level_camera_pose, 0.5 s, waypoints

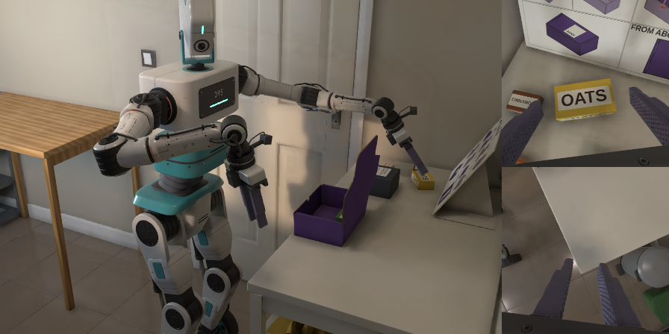R 18 673 1249, 22 97 10, 50 -2 -87, 35. L 618 768 1854, 58 82 -2, -2 -1 -100, 122. Base. Camera 1694, 0 39 92, 100 0 0
R505668562522597510550498413035 L655692713558582498498499400122 B500500500

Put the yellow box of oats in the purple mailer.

L661706714559581499498500400122
